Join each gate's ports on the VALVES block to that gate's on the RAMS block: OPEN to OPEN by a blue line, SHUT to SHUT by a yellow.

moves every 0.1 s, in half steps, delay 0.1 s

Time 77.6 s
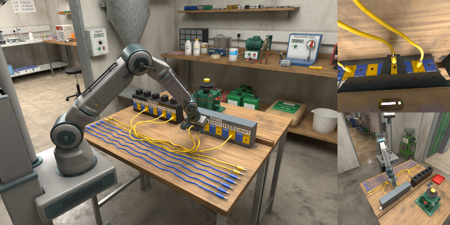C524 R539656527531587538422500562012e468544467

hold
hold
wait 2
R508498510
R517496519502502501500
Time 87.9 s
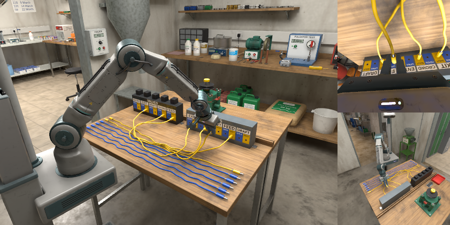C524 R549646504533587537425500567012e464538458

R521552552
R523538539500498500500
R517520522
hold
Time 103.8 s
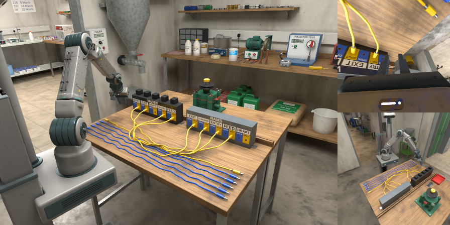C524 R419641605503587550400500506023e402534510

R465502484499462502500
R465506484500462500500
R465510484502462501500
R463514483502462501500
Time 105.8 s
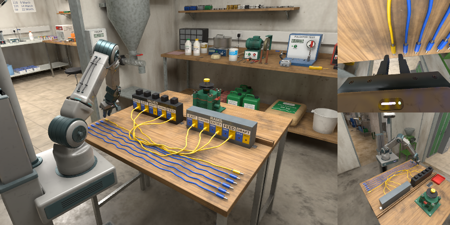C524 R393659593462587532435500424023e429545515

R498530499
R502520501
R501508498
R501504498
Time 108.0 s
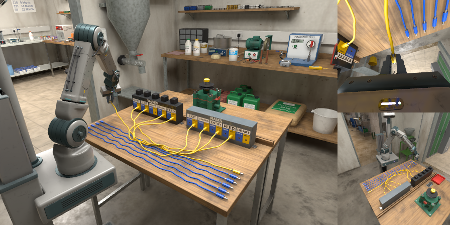C524 R405630588476587544413500451012e418525494

R540462491500540500500
R543464490500540500500
R543466490500540500500
R546472490500540500500
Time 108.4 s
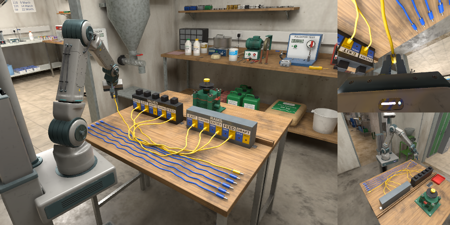C524 R413622586489586549402500478012e411520487

R547482491498540499500
R552494491498542499500
R557508490498542499500
R563520488500540500500
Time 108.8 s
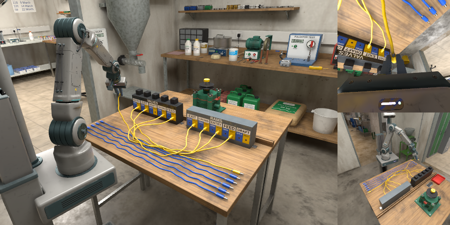C524 R423619584503587550400500507012e405518484

R570538488500540500500
R574556488500540500500
R577570487498540499500
R580580487498538499500
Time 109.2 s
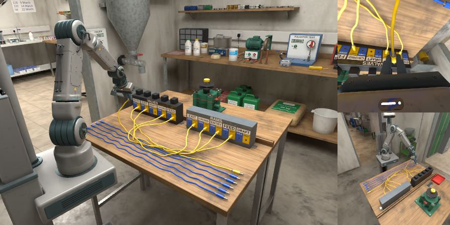C524 R438628582517587547406499535012e403520489

R582584490501538498500
R580584494501534498500
R572578508500526500500
R561570522500518500500
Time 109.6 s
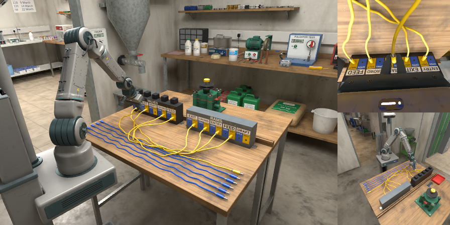C524 R454645580529587541418500557012e405528503

R547556535
R533542535
R519522523
R507508509500500500500
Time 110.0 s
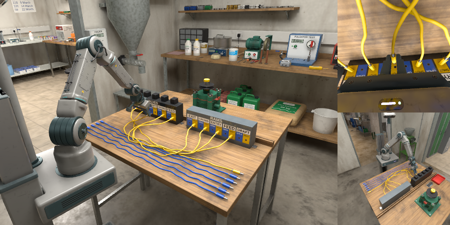C524 R463656587531587539422500562012e411539514

R500498500
hold
hold
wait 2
R508498510
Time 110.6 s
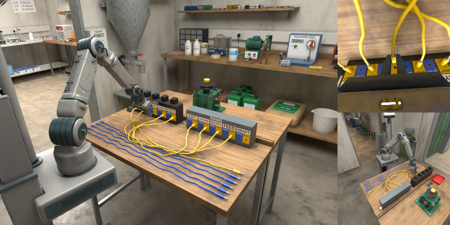C524 R463656587531587539422500562012e412540515

R516496521
R519498523
R515498518
R511498513
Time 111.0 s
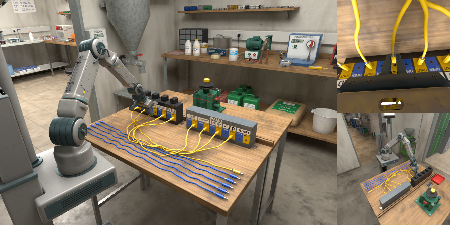C524 R466656591531587539422500562012e413541517

R511500513
R513500517
R515500518501500498500
R520500526504500498500
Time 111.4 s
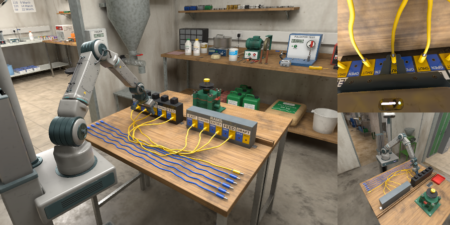C524 R468656593531587539422500562012e414543518

R522500529
R521498527503498499500
R517498522503498499500
R507496509
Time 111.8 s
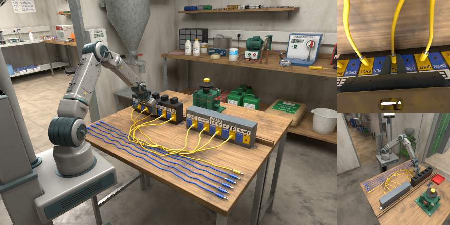C524 R470656596530588538421500562013e416546520

R500496500505500496500
R498496499
hold
hold
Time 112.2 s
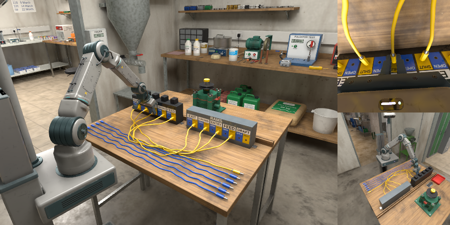C524 R470656596531587539421500562012e416545519

R499496497
hold
hold
R499496497500500500510
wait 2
R498500499
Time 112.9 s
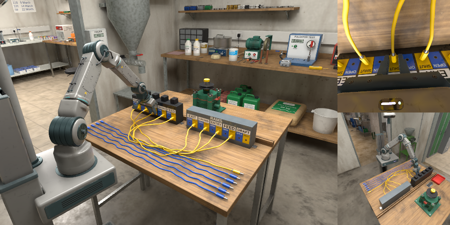C524 R470656595531587539421500562022e416544519

R493488491
R484466476
R486448452500504500500
R500444428500510500500
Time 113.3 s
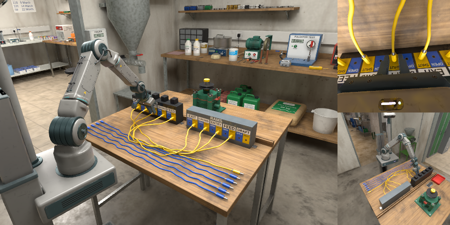C524 R469653593531587539421500562022e414542517

R523452414500516500500
R546466406500522500500
R560476403500524500500
R565482401500526500500
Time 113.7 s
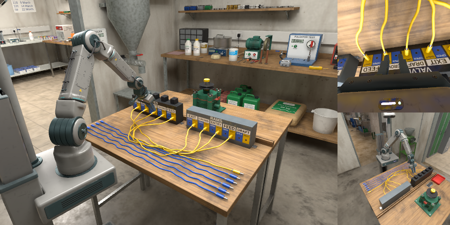C524 R472643577535586536428500570022e411531506

R566482400500528500500
R567486402499530502500
R568488403497532501500
R571490403498534499500
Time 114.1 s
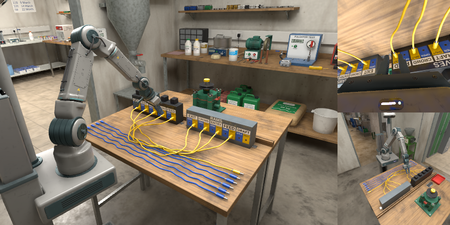C524 R486639557541587529443499582022e414527499

R571494403498536499500
R575496405500538500500e514504504
R574498406500538500500e517510510
R575498407500538500500
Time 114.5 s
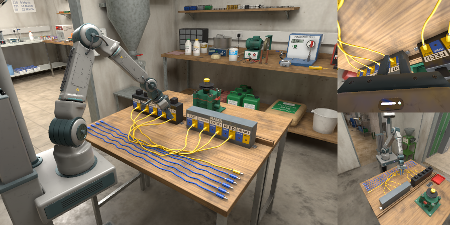C524 R501638537547587517465500594022e416526497

R576498406500540500500
R576500406498540499500
R575502407498540499500
R575502407500540500500
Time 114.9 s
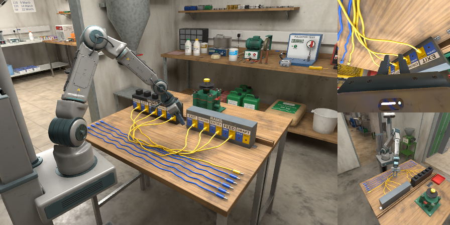C524 R517638517550587504493500600022e422529499

R575502407500540500500
R575506407500538500500
R573510408498536499500
R573514408500534500500
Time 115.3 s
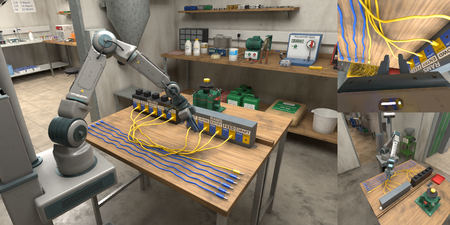C524 R532638498549587490521500598022e432535502

R572520410500530500500
R572524410500528500500
R571530412498526499500
R568532412498524499500
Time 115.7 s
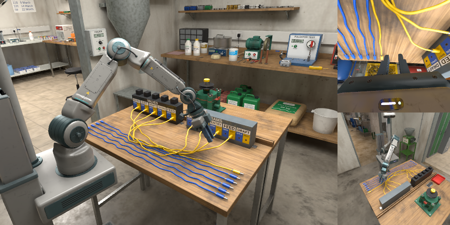C524 R547642479545587479542500591022e447544502

R567538414501522498500
R565540413501520498500
R560540422500516500500
R548534438500512500500
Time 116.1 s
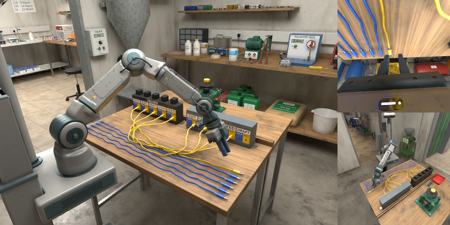C524 R561650461541587472556500583022e463555497

R531524460e534536485
R514512480e514520496
Re502506501
hold
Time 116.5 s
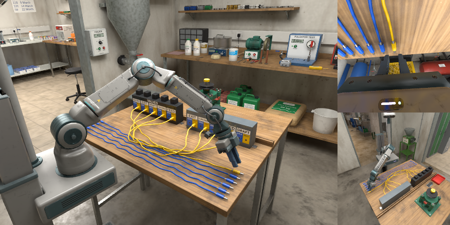C524 R568655452539587470561500580022e471563493

R500498500500502500500
hold
hold
hold
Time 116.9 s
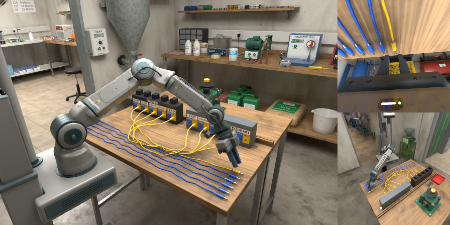C524 R568655452539587470561500579022e471563494

R496518502498496499500
R495538504498492499500
R497548505
R499542502500496500500
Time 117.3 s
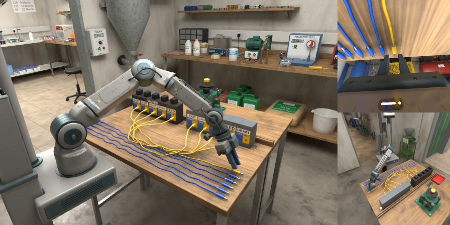C524 R568659452540587470559500581022e471564494

R500532500
R500520500
hold
hold
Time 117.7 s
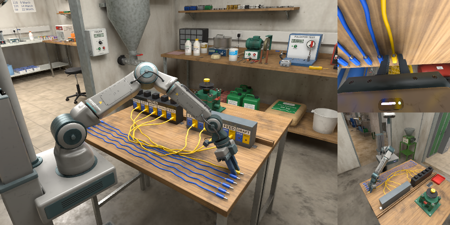C524 R568666452541586471558500582022e473567493

hold
R499504502502500501478
hold
hold
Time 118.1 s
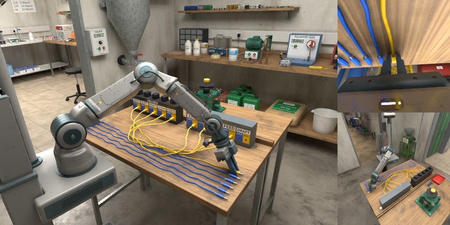C524 R567666452541587471558500582012e473567493

R500506500500500500500
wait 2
R498478503500492500500
R497450505500484500500
R498430508500474500500
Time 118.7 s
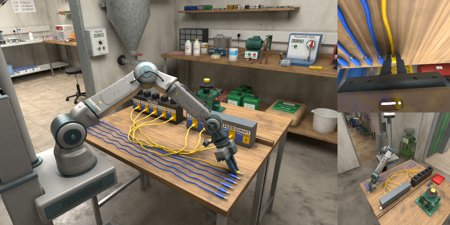C524 R567665453541586472556500583012e473565492

R499438513502466501500
R503458518502462501500
R506474517500462500500
R505484519500462500500
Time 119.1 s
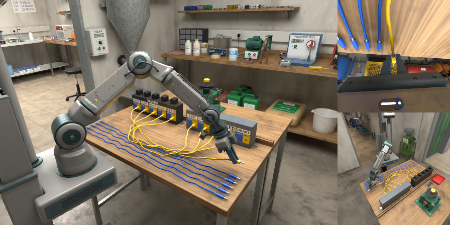C524 R567652455547587482537500593012e469552483

R505484519500462500500
R506482517502462501500
R508484518502462501500
R508486518500462500500
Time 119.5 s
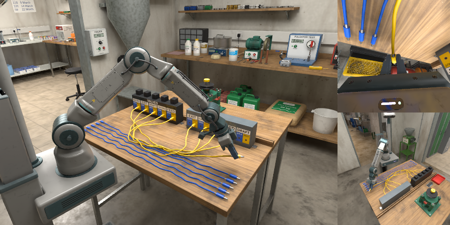C524 R568649459550587494511500599012e469546472

R507486520501460498500
R507488523501460498500
R507490523502462501500
R508494526500462500500
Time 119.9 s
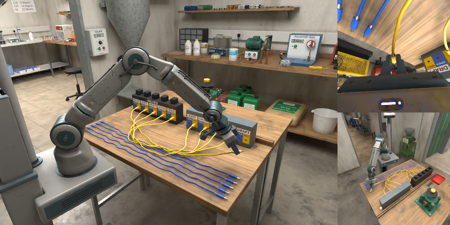C524 R570646463550586508483500599012e470543459

R509498528500462500500
R511502529500462500500
R513504533502462501500
R514510536503462499500
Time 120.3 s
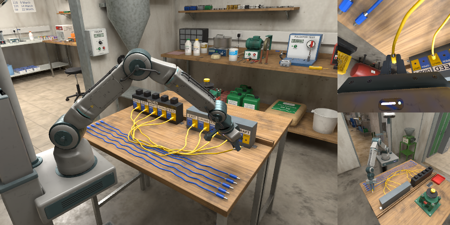C524 R572646469545587521457500590012e472545451

R513514538501462498500
R513518540500462500500
R516520544500462500500
R525526552500468500500
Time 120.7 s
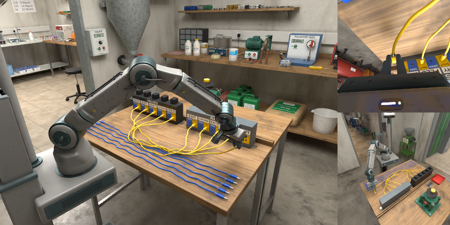C524 R574649476538587532435500576012e477552446

R534532557500474500500
R536532556
R532528544501494498500
R520514526
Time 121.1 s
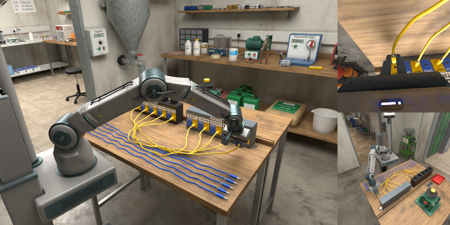C524 R580655487530587539422500562012e485565449

hold
hold
hold
hold
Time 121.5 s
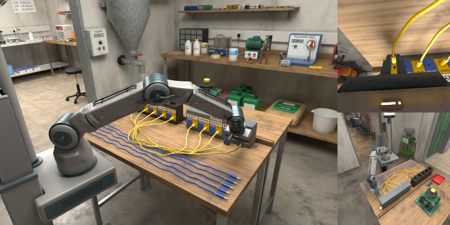C524 R583657491531586539422500562012e486568451

hold
R508498510499498502500
R517498519497496501500
R517500522
R513500517
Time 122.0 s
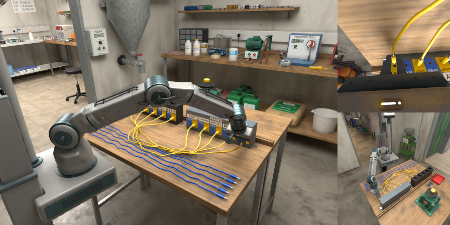C524 R585656493530587539421500561012e487571453

R512498514
R512500514
R513502517
R514500520503500499500
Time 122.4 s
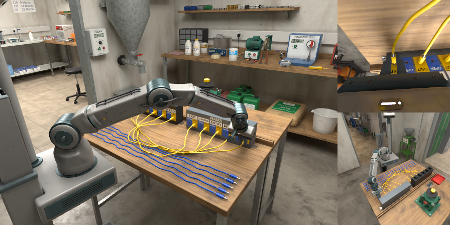C524 R587656496530587539421500561012e488575456

R522502527
R524502530
R524500530
R518502525499502497500
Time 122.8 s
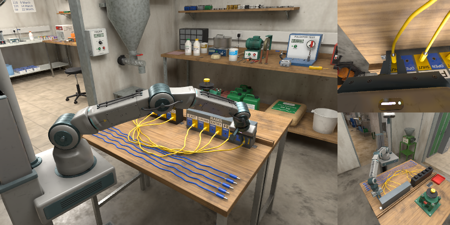C524 R589656498528588539420499560013e490580458

R509502512
R499502502503500495500
R497500501
R497500501
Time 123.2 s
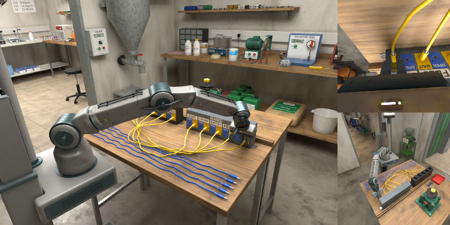C524 R590656499530587538421500561012e490580459

R497500501
R497500501
R499500502
R503500506
R507502511
